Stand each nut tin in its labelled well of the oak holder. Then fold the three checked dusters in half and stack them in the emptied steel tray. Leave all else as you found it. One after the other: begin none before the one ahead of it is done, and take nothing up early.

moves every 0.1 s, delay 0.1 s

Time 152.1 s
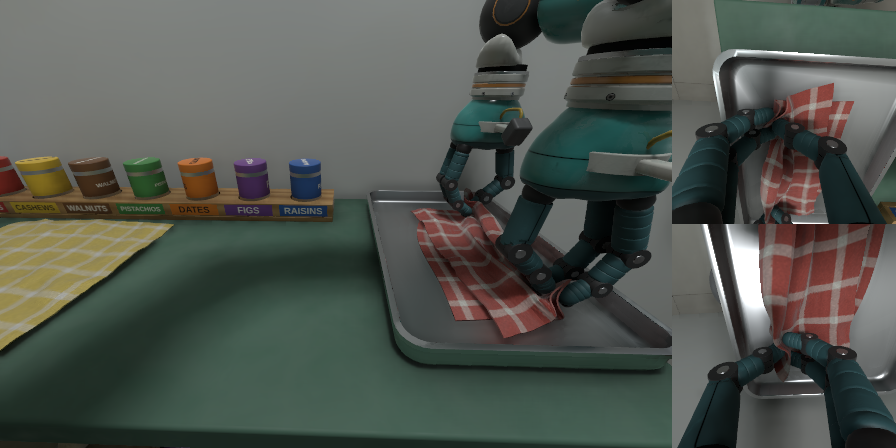C527 R550537342500600500400500501006t500488643i512511645m488512645e604475291 L547537297500600500400500501006t500505643i512480645m488484645e477453290 E497527

Rt500490501i500510501m500510501 Lt500516502m500493501
Rt500497500m500503500 Lt500507501
hold
R501500500 L501499500
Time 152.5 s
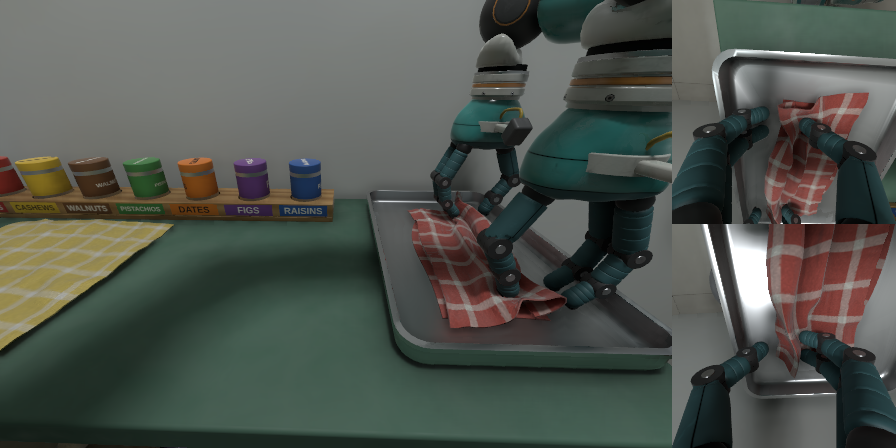C527 R550537342500600500400500501033t500474645i512525647m488525647e604475291 L547537297500600500400500501034t500526646i512476647m488475647e477453290 E497527

R502500500 L502499500
R503500500 L503499500
R503499500 L504499500
R504499500 L504499500
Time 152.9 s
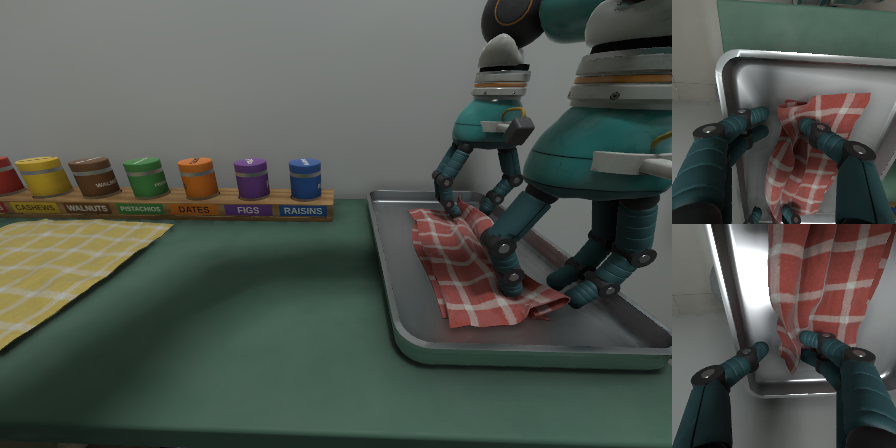C527 R551537342500600500400500501033t500474645i512525647m488525647e605475291 L548537297500600499400500501033t500526646i512476647m488475647e478454289 E497527

R506499500 L505499500
R506499500 L506498499
R506498500 L506498499
R506497499 L506497500
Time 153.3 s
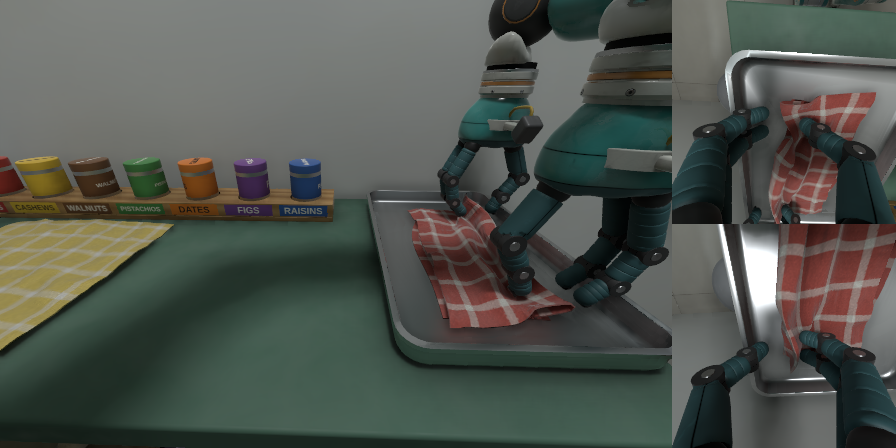C527 R553536342500600500400500501033t500474645i512525647m488525647e607474290 L550536297500600499400500501033t500526646i512476647m488475647e480454288 E497527

R507496499 L507496500
R507495500 L507495500
R507493500 L507494499
R506491500t500498501 L506491499
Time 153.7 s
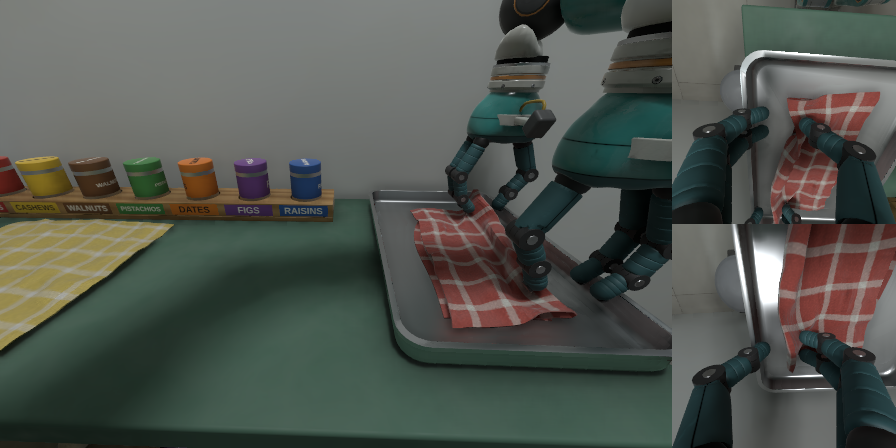C527 R556534342500600499400500501032t500476645i512525647m488525647e609473289 L553535297500600499400500501033t500526646i512476647m488475647e483454287 E497527

R504489500t500497501 L504488500
R501485500t500499500 L501486500
R498482500 L498483500e497486500
R495481500 L495481500
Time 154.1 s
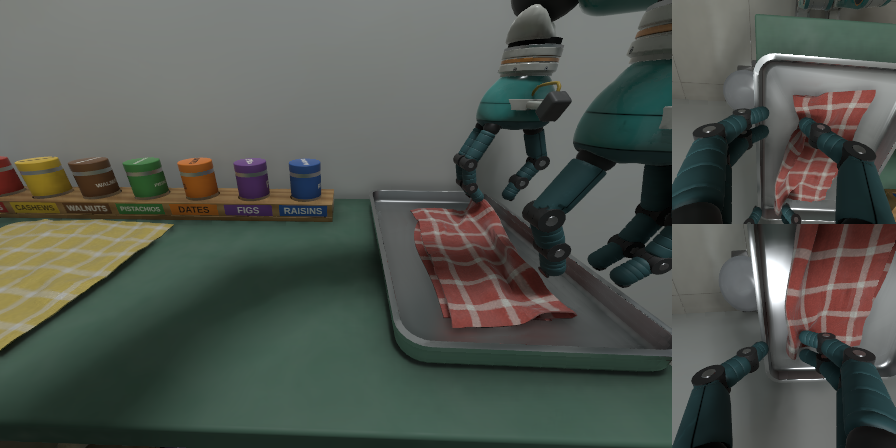C527 R557528342500600500400500501034t500474645i512525647m488525647e609470289 L554528297500600500400500501033t500526646i512476647m488475647e482450287 E497527

R494483500 L494482500
R494486500 L495487500
R497494500 L497494500
hold
